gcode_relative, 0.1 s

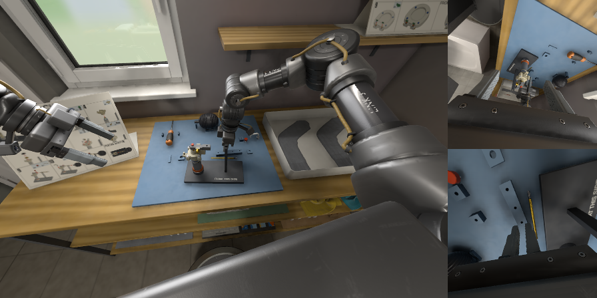R 554 -152 881, 4 12 -99, -96 29 0, 13. L 461 212 1100, 0 -56 -83, 100 0 0, 87. Base. Head -16 50. Camera 125 -21 1399, 62 -18 -76, -28 -96 0

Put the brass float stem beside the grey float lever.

T1 G91 G1 X-12.6 Y-6.9 Z-2.9 A-2.0 B0.5 C0.0 S12.7
